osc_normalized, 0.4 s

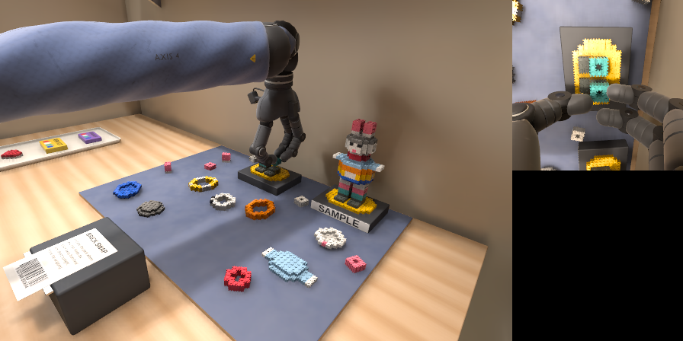R 935 -239 73, 8 2 -100, 100 -6 8, 9, tips 0 -17 159, 15 20 161, -15 10 157. Base. Camera 417 -638 356, 67 60 -43, 68 -74 2

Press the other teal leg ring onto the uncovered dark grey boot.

[0.003, 0.006, -0.073, 0.013, 0.062, 0.024, 1.00, 0.000, 0.000, 0.000, 0.000, 0.000, 0.000, 0.000, 0.000, 0.000, 0.000, 0.000, 0.000]
